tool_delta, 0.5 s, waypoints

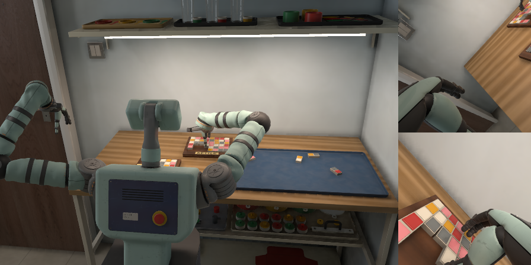R 10 758 1578, 2 98 18, 13 -18 97, 56, tips 13 5 105, 18 73 105, 3 74 105. L -570 551 1308, 0 100 0, -14 0 -99, 81, tips 13 10 103, 18 -89 104, 3 -90 105. Base. Camera 1643, -1 41 91, 100 3 0

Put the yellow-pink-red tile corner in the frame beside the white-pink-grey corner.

R458486473504492553501t500500500i500500500m500500500 L500500500 B500500500
